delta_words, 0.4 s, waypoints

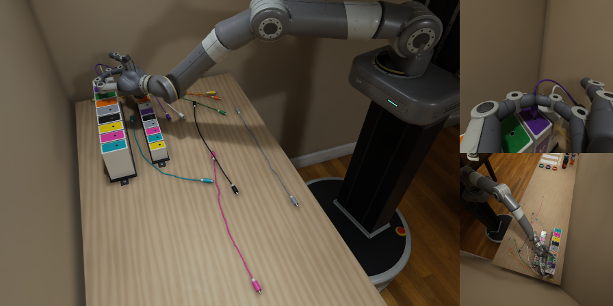R -452 645 1041, -93 6 36, 36 -3 93, 0, tips 0 -13 160, 30 93 176, 0 7 162, -30 93 177. Base. Camera 813, 0 70 71, 100 0 0

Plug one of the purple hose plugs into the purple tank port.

R right 1 down 8t500513492i500501500m500479485r500501499 B500500500
